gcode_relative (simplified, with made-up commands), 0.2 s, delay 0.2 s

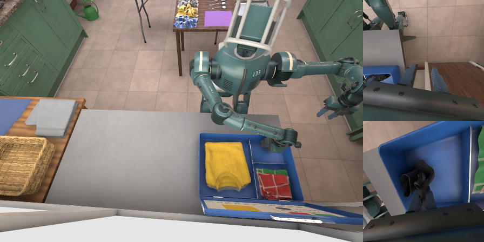R 394 170 841, -19 0 -98, 98 0 -19, 10. L 277 419 973, 1 -2 -100, 25 97 -1, 41. Base. Camera 723 -242 1725, -46 -7 -89, -7 100 -5

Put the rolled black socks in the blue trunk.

T1 G91 G1 X-0.5 Y0.0 Z-9.7 A0.0 B0.0 C0.0 S5.2
